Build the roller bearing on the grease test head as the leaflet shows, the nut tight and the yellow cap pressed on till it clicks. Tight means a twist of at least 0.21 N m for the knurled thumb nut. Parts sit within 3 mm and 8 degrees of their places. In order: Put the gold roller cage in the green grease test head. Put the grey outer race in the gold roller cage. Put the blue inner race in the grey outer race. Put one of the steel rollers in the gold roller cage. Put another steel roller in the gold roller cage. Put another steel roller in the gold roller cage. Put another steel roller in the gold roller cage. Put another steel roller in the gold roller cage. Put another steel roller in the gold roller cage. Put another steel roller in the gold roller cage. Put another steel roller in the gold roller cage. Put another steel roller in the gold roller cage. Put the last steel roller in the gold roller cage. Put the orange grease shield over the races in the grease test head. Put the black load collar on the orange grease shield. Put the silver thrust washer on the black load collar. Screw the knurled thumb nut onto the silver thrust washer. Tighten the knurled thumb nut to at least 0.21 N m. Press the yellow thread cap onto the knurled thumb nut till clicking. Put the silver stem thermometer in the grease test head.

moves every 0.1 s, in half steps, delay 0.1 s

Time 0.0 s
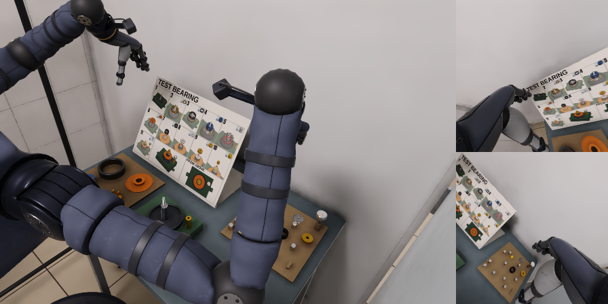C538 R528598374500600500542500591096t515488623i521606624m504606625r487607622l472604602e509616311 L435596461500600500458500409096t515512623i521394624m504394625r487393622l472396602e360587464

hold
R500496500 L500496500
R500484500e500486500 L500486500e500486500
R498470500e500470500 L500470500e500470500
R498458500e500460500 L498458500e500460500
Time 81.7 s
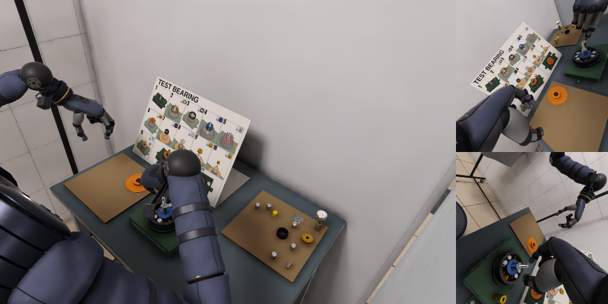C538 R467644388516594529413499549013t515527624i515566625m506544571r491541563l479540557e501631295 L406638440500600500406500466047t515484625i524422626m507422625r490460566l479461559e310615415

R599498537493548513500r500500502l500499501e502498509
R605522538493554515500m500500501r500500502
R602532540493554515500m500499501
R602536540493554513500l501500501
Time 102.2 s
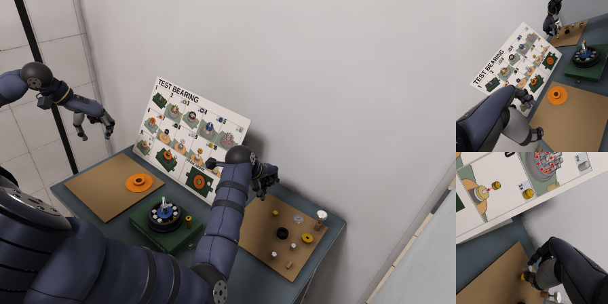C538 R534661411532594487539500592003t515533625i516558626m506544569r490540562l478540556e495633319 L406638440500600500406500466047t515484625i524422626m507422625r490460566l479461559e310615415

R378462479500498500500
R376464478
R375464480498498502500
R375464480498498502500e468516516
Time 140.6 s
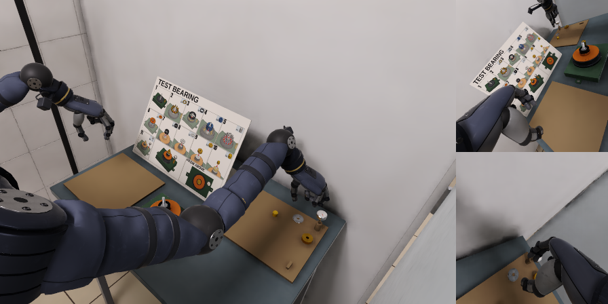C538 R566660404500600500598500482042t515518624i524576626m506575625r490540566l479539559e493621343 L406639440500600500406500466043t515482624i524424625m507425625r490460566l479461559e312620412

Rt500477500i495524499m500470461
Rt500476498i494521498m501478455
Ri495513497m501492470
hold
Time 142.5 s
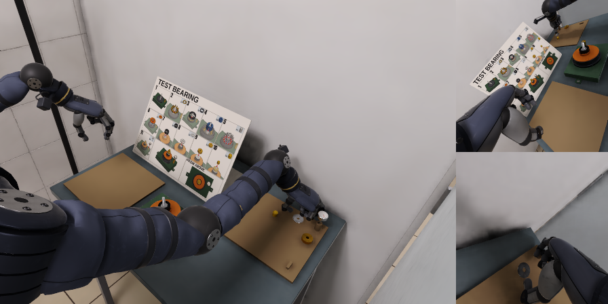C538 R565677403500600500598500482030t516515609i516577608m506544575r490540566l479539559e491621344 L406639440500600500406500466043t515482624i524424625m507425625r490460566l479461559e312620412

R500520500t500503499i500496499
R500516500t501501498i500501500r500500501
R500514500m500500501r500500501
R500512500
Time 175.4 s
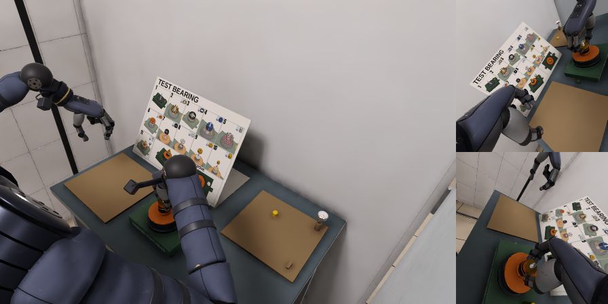C538 R465658393500600500457500590024t514528624i523567625m506566625r490540563l479539558e503629300 L406639440500600500406500466043t515482624i524424625m507425625r490460566l479461559e312619412

R500496502500588498500i498484495
R500498502500592498500t510528489m500486494r500500497l500500498
R500498502500592498500t513529489r500501497l500500498
R500496502502586500500t516529489l500500498
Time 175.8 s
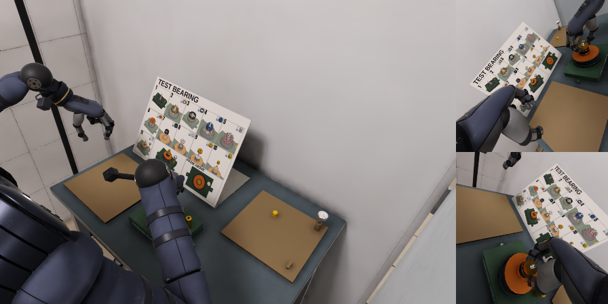C538 R465658393500600500516500599021t506529623i525564625m505565625r490540560l479540555e493638301 L406639440500600500406500466043t515482624i524424625m507425625r490460566l479461559e312619412

R500494502502554500500
R500496502500520498500t519529489m499486494r500501498l500501498
hold
Rt520529489i497485495
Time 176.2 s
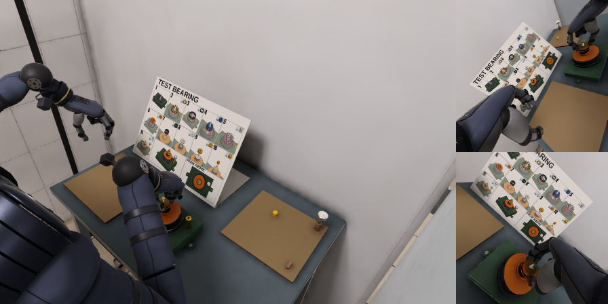C538 R465658393500600500553500585020t506529623i525564625m506564624r490541558l479540553e483644305 L406639440500600500406500466043t515482624i524424625m507425625r490460566l479461559e312619412

Rt513523493i497488497m500492497r500501499
R493496505t504508499i499496499m500499500r500500501
R493494505t498499500i500500499m500503501l500500501
R493494505t499498500i500501500m500504501
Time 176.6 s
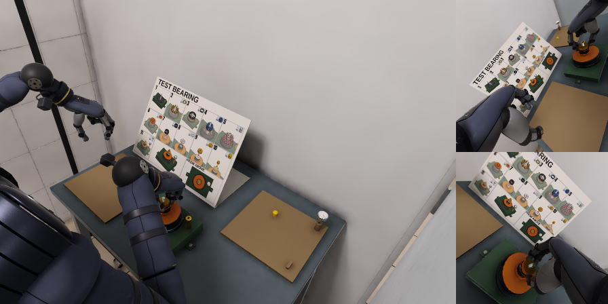C538 R466658393501600500554500584020t508529623i525566625m506562624r490542556l478541551e483644305 L407639440500600500406500466043t515482624i524424625m507425625r490460566l479461559e312619412

R495490503t500497499i500503499m500505500
R498474502t501497499i500504500m500505500
R504454501t505489500i500510500m501512500r500500502l500500502
R522438504t507489501m501510501l500500503
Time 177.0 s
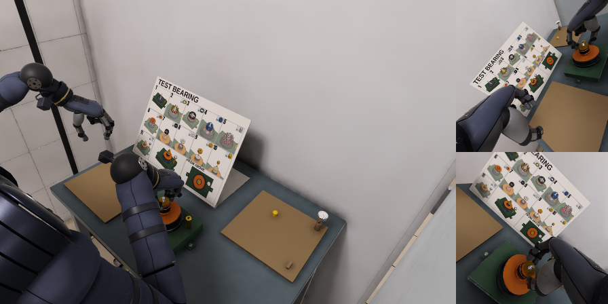C538 R465655393500600501554499584028t506525623i525568625m506567624r490542558l478541552e483644307 L406639440500600500406500466043t515482624i524424625m507425625r490460566l479461559e312619412

R547434509t507493502i499506501r500499506l500499503
R581466513498498500500
R609506517498494500500i499501500r499500504l500500502
R621528517500494500500t501501500r500500502l501500502
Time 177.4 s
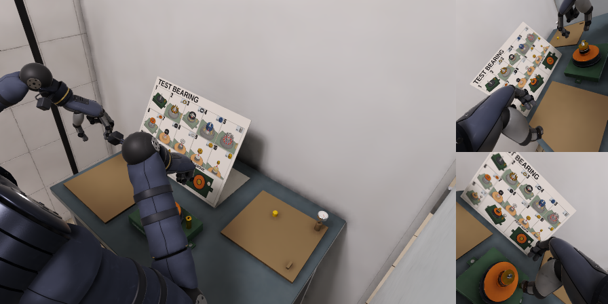C538 R475643395500600500553500585046t514515624i524577626m507577625r490541563l478540555e488640312 L406639441500600500406500466043t515482624i524424625m507425625r490460566l479461559e312619412

R623536517502496500500r500500502
R621540519502494500500l500500502
R621540519500494500500l500500502
R621540519500496498500
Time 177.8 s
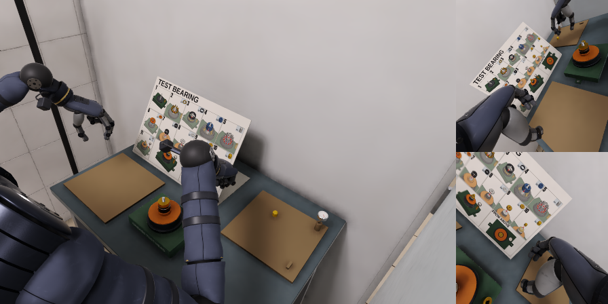C538 R502651400500600500549500587046t514516624i524577625m507577625r490541565l479540558e497635305 L406639440500600500406500466043t515482624i524424625m507425625r490460566l479461559e312619412

R621542519502496498500
R623542519502494500500l501499501
R621540519500494498500
R607542516500496498500
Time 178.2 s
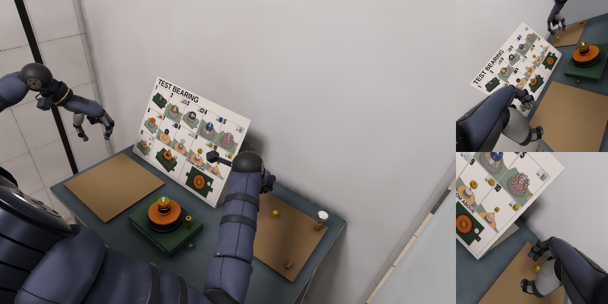C538 R529660404499600500545501589046t514516624i524577625m507577625r490541566l478540559e502629306 L406639440500600500406500466043t515482624i524424625m507425625r490460566l479461559e312619412

R585544514
R548544507502498498500
R514542503
R498526500
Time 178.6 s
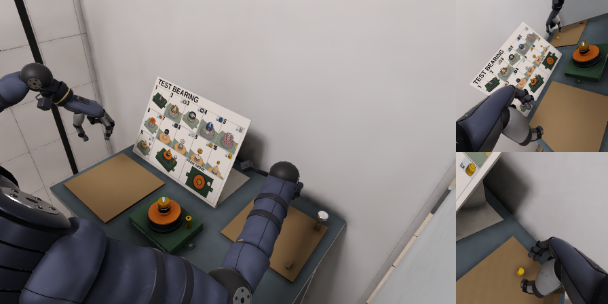C538 R547669407499600500543500590046t514516624i524577625m507577625r490541566l479539560e505626313 L406639441500600500406500466043t515482624i524424625m507425625r490460566l479461559e312619412

R498508500
hold
hold
hold
R498514498t501505500i500495500m500495500
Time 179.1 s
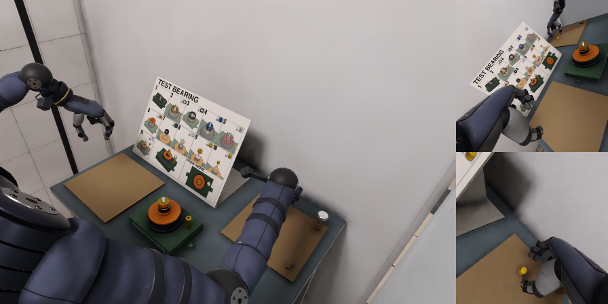C538 R547672407500600500543500590046t514516624i524577625m507577625r490541566l479539560e504627313 L406639440500600500406500466043t515482624i524424625m507425625r490460566l479461559e312619412

R498526498
R500530500t500505500m500495500
R500526500t500504500i500495500m500495500
R500516500t500504500
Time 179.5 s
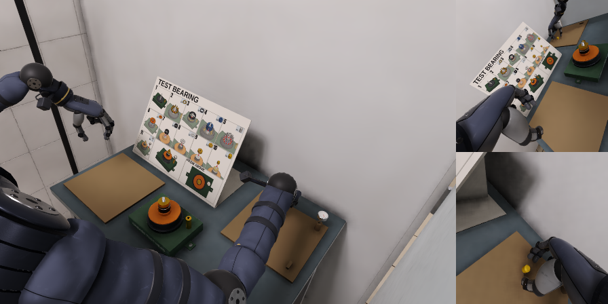C538 R547676407500600500543500590037t515521624i524573625m507572625r490541566l479539560e503628313 L406639440500600500406500466043t515482624i524424625m507425625r490460566l479461559e312619412

Rt500502500i500499500m500499500
Rt501511498i500496499m500495498r500500499l500500498
Rt501519495i499492498m499491497r500500497l500500497
Rt501515497i499493499m499492498l501500497
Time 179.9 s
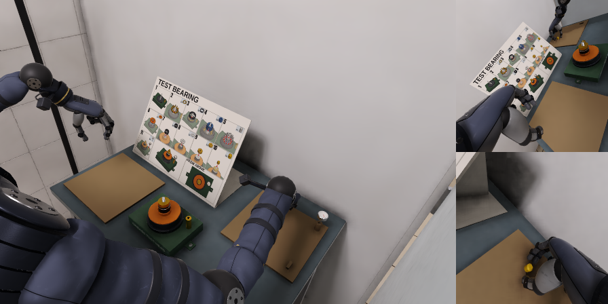C538 R547678407500600500543500590030t515524624i524569625m507569625r490540566l479539559e502628313 L406639440500600500406500466043t515482624i524424625m507425625r490460566l479461559e312619412

Rt501510497i499494499m500495499r500500497l501500497
Rt500503500m500498500r500500497
Rt500504499i500495499m500497500l500500498
R500500500t500505499i500495499m500496499r500500497l500500498
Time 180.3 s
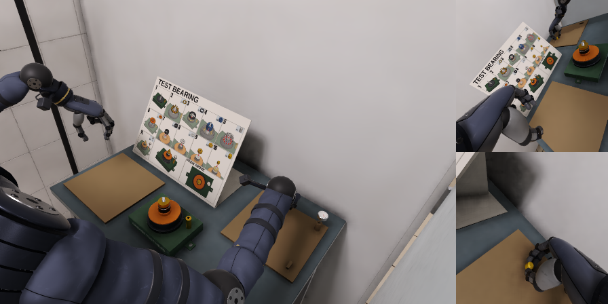C538 R547679407500600500543500590010t516537622i523563624m506561623r490540562l479539556e502628313 L406639440500600500406500466043t515482624i524424625m507425625r490460566l479461559e312619412

Rt501507498i500494499m500496499l500500498
R500494500t501508498m500496499r500501497l500501498
R498478500t501509497l500501498
R494458499i499494499m500496499r499501498
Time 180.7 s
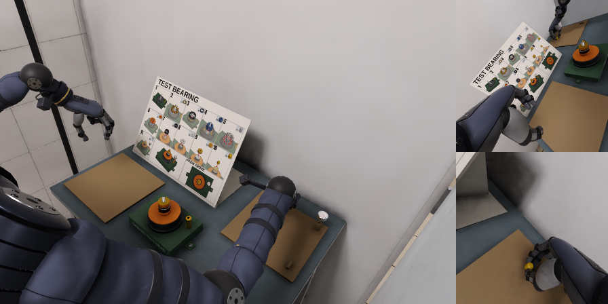C538 R547678407500600500543500590008t516537622i524562624m506560623r491540559l479539553e502628313 L406639440500600500406500466043t515482624i524424625m507425625r490460566l479461559e312619412

R476438496t501509497m500495498r499501498l500501499
R453426491i499493498l500501499
R421436487t501510497r500501499
R395454482t502511497i499493498r500502499l500501499
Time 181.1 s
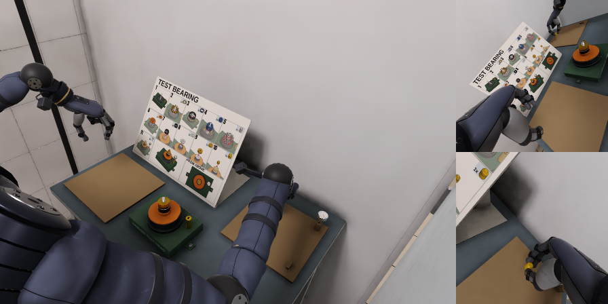C538 R542666406500600501543499590008t516537622i524561625m506559624r490542557l478541552e504627309 L406639441500600500406500466043t515482624i524424625m507425625r490460566l479461559e312619412

R384464480m500495498
R381466481t502512496i499493498
R379466481
R380466479i498491498m499494499
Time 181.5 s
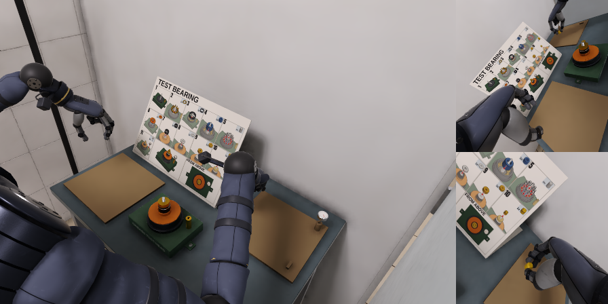C538 R517656402501600501543499590007t516538623i524561625m506559624r490543556l478542551e500632303 L406639440500600500406500466043t515482624i524424625m507425625r490460566l479461559e312619412

R379466481
R379466481
R379466481t502513496i499491497m500494498
R381468481
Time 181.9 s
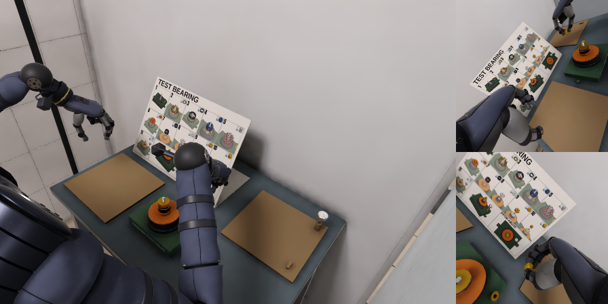C538 R491648397501600501543499590007t516537623i523561626m505558625r490543556l478542551e495636304 L406639440500600500406500466043t515482624i524424625m507425625r490460566l479461559e312619412

R391470483
R407476484
R441496491
R474516497
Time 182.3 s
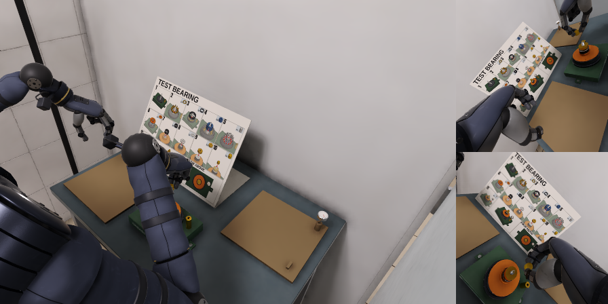C538 R468642393500600501543499590007t516537623i524561626m506558625r490543556l478542551e487640312 L406639440500600500406500466043t515482624i524424625m507425625r490460566l479461559e312619412

R494516499
R500506498
hold
hold
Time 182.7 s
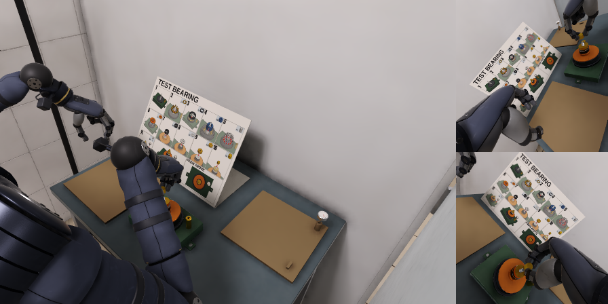C538 R464644393500600500543500590007t516537623i524561626m506558625r490543556l478542551e485642312 L406639440500600500406500466043t515482624i524424625m507425625r490460566l479461559e312619412

hold
R502512498
R505522497
R502524498
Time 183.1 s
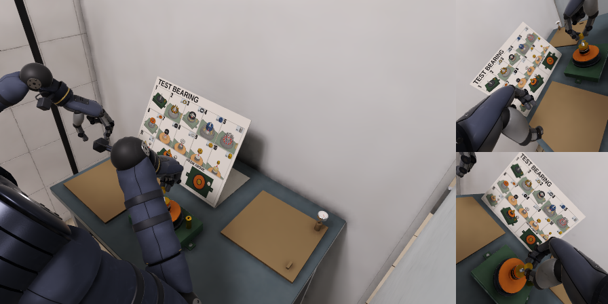C538 R464645393500600500543500590007t516537623i524561626m506558625r490543556l478542551e485642311 L406639441500600500406500466043t515482624i524424625m507425625r490460566l479461559e312619412

R500522500e505500487
R500518500
R500514500
R500508500
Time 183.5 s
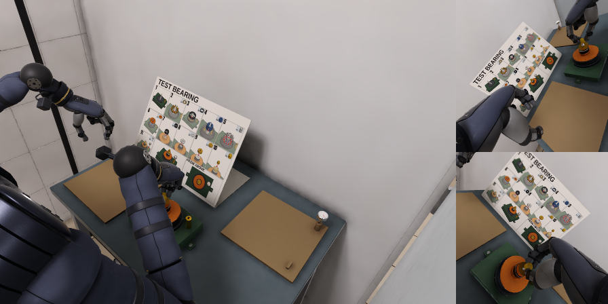C538 R465650392500600500543500590007t516537623i524561625m506558625r490543556l478542551e486642308 L406639440500600500406500466043t515482624i524424625m507425625r490460566l479461559e312619412

hold
hold
R502506500
R502512500
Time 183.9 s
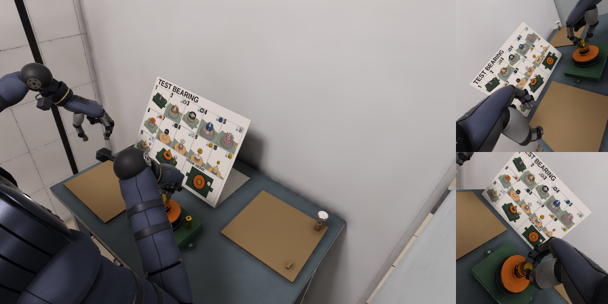C538 R465651392500600500543500590007t516537623i524560625m506557625r490543556l478542551e485642307 L406639440500600500406500466043t515482624i524424625m507425625r490460566l479461559e312619412

R502516500
R502518500
R502516500
hold
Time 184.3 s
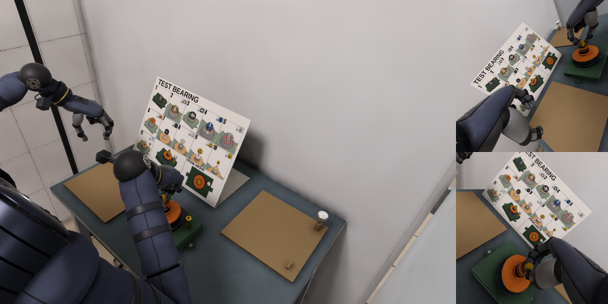C538 R465652392500600501543499590006t516537623i524560625m506556624r490543556l478542551e485643306 L406638440500600500406500466043t515482624i524424625m507425625r490460566l479461559e312619412

R502510500t503515494i498492497
R502506500
R502506500
hold
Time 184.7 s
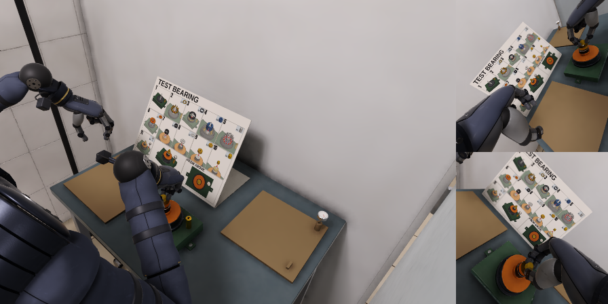C538 R465652392500600501543499590006t517537623i524559625m506556624r490543556l478542551e485643306 L406639440500600500406500466043t515482624i524424625m507425625r490460566l479461559e312619412

hold
R502504500t501508498i499496499m500498500
Rt499500500i500499500m500499500
R502502500t500498500i500501500m500501500
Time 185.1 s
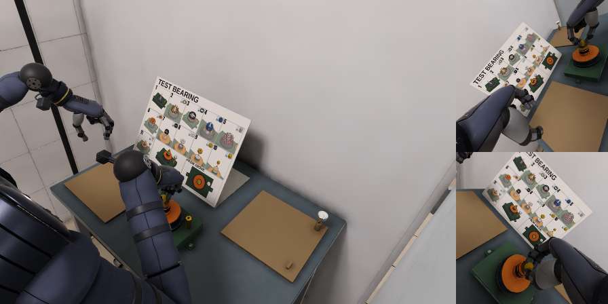C538 R465652392500600501543499590007t517536623i524560625m506556624r490543556l478542551e485643306 L406639440500600500406500466043t515482624i524424625m507425625r490460566l479461559e312619412

R504498501t500498500i500503500m500503500
R508486500t500497500i500504500m500505500
R518472499500502500500t499493500i500507500m500509500r500499502l500499501
R553478502500504500500t499492500m500508501r500496504l501497503
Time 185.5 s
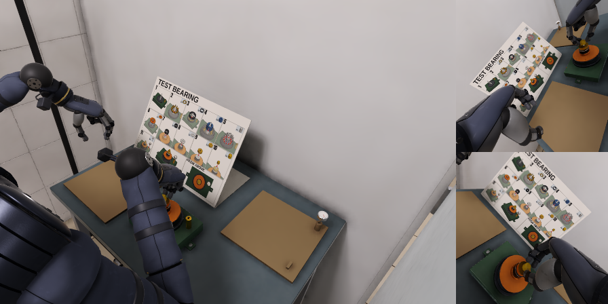C538 R466650392500600500543500590014t517533624i524563625m506560624r490543556l478542551e486642307 L406639440500600500406500466043t515482624i524424625m507425625r490460566l479461559e312619412

R589492503500506500500m500506501r500499505l500499504
R611496503500508500500i499501500m501503501r500499503l500499503
R622498503500508500500r500501505l501500506
R624498501500508500500m500501500
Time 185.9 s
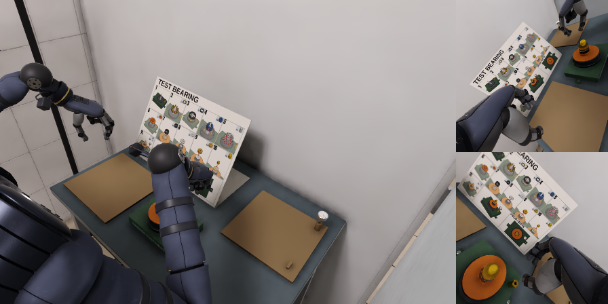C538 R486648393500600500548500588027t516526624i524568625m506567625r490541561l478540555e493638304 L406639440500600500406500466043t515482624i524424625m507425625r490460566l479461559e312619412

R624496501500508498500t499500501m500501500
R624496503500508498500r500500502
R624498503500508500500
R624498503500508500500r500499501
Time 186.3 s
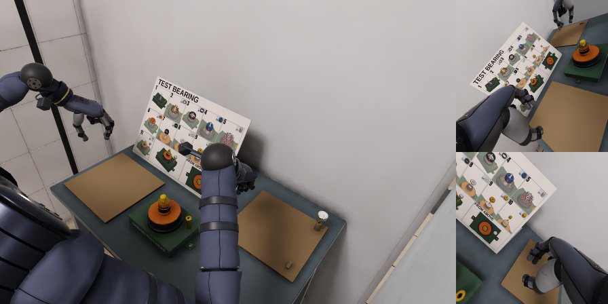C538 R514647394500600499553501585028t515525625i523568625m506568625r490541565l479539559e501632299 L406639440500600500406500466043t515482624i524424625m507425625r490460566l479461559e312619412

R624498501502510498500r500499501
R624496501502510498500
R622496503500508498500
R622498503500508498500
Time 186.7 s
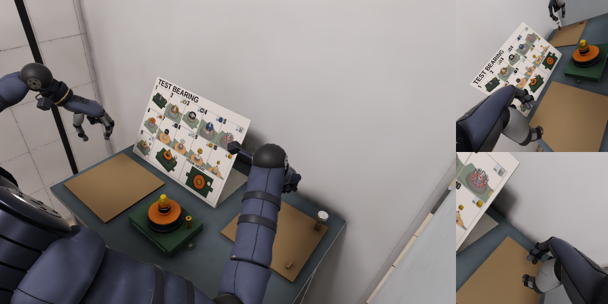C538 R542647394500600500559500581028t515525625i523568625m506568625r490540566l479539559e507625301 L406639440500600500406500466043t515482624i524424625m507425625r490460566l479461559e312619412

R622500503500508498500
R622500503500508498500
R613506503500508498500
R579536503500506498500
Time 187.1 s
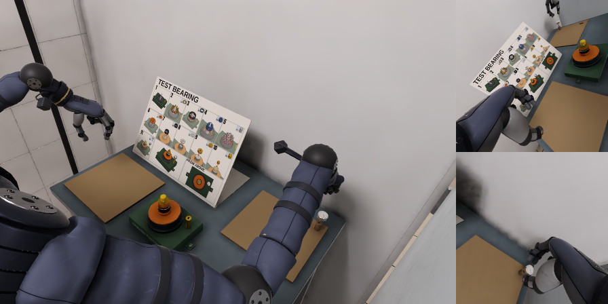C538 R569647395499600500563500577028t515525625i523568625m506568625r490540566l479539559e512617309 L406639440500600500406500466043t515482624i524424625m507425625r490460566l479461559e312619412

R538564503
R512562502
R500546500
R498524500
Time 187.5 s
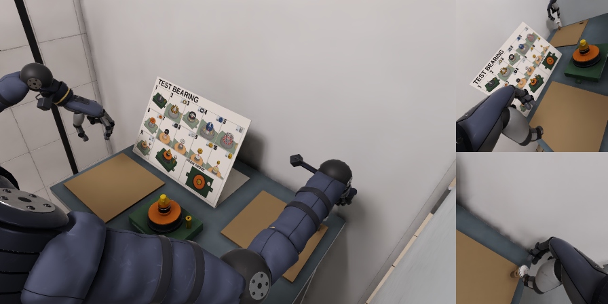C538 R578658395500600500565500576028t515525625i523568625m506568625r490540566l479539559e512615316 L406639440500600500406500466043t515482624i524424625m507425625r490460566l479461559e312619412

hold
hold
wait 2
R502512498t500492500i500508500m500508500
R505522497t500491500i500509500m500509500
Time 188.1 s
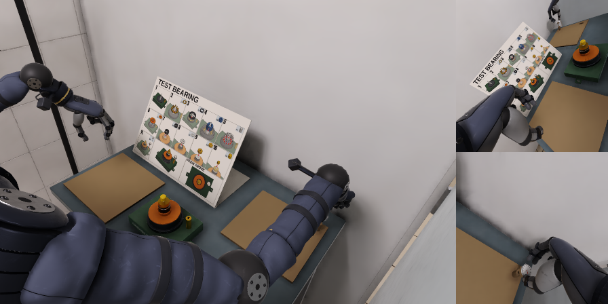C538 R577660395500600500565500576028t515525625i523568625m506568625r490540566l479539559e511616316 L406639440500600500406500466043t515482624i524424625m507425625r490460566l479461559e312619412

R503524496
R502522498
R500514500
hold
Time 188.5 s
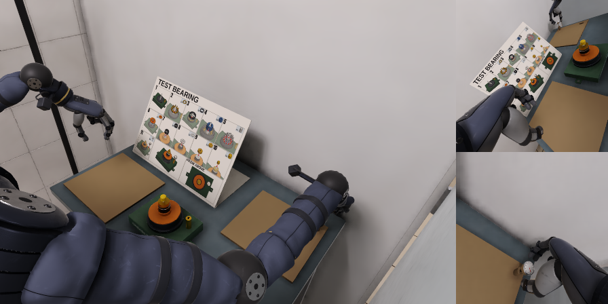C538 R578665395500600500565500576045t515517625i523577625m506577625r490540566l479539559e510617316 L406639440500600500406500466043t515482624i524424625m507425625r490460566l479461559e312619412

hold
hold
Rt500507500i500496500m500495500
hold
R500500500i500496500m500495500
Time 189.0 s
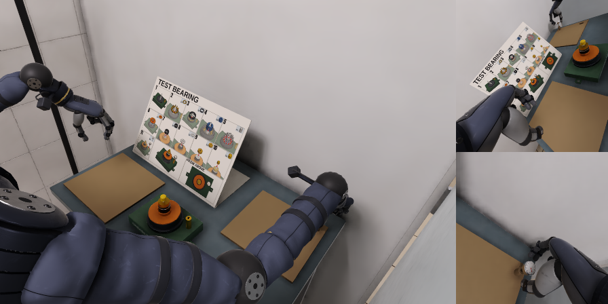C538 R578665395500600500565500576044t515518625i523576625m506576625r490540566l479539559e510617316 L406639440500600500406500466043t515482624i524424625m507425625r490460566l479461559e312619412

Rt500505500i500496500m500495500
Rt500505500i500496500m500495500
Rt500505500i500496500m500495500
Rt500505500i500496500m500495500
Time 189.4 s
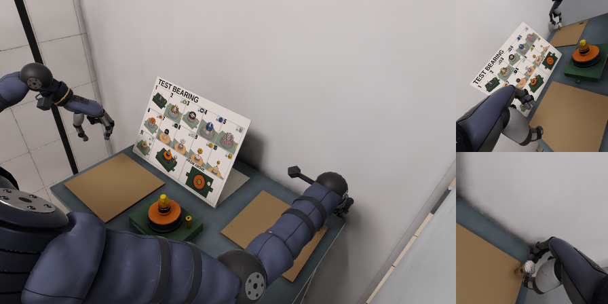C538 R578665395500600500565500576030t515525625i523571625m506569625r490540566l479539559e510617316 L406639440500600500406500466043t515482624i524424625m507425625r490460566l479461559e312619412

Rt500505500i500496500m500495500
Rt500502499i500501500m500499500
Rt501506498i500499500m500498499r500500499
Rt501510497i500497499m500497498r500500497l500500497
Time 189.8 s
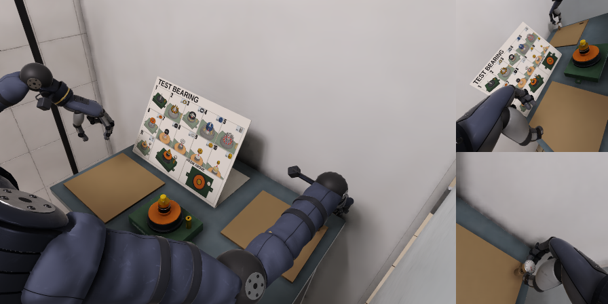C538 R578665395500600500565500576025t515527625i524568625m506566626r490540566l479539559e510617316 L406639440500600500406500466043t515482624i524424625m507425625r490460566l479461559e312619412

hold
Ri499495499m500495498r500500497
R500498500r500500497l501500498
R500486500l501501498
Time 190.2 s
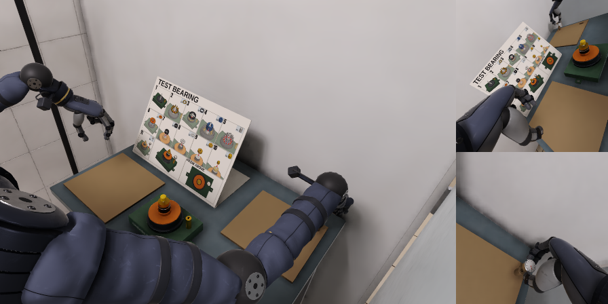C538 R578665395500600500565500576023t515529624i524569625m506566625r490540563l479540557e510617316 L406639440500600500406500466043t515482624i524424625m507425625r490460566l479461559e312619412

R500466500r500500497l501501498
R498444500r500500497l500500498
R494424499
R468426496r500501497l500500498
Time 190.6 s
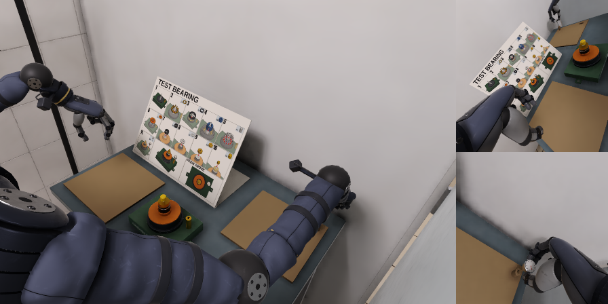C538 R578659395500600500565500576023t515529624i523568625m507566625r490540560l479540554e511616315 L406639440500600500406500466043t515482624i524424625m507425625r490460566l479461559e312619412

R424448494
R392474492e490530445
R378488491i500496499m500496499r499501499l500501499
R372496490
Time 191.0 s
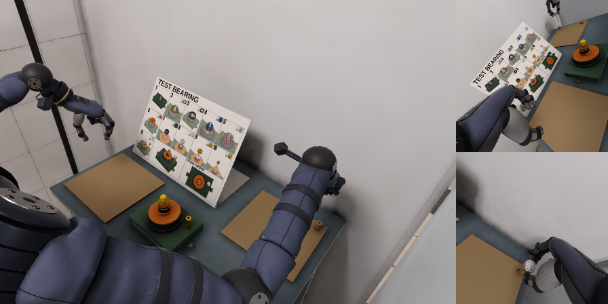C538 R564647394501600500565499576023t515529624i523568625m507566625r490541557l479540552e511619307 L406639440500600500406500466043t515482624i524424625m507425625r490460566l479461559e312619412

R369498491
R371498492t500508498r500502499l500501499
R372498490
R372498490
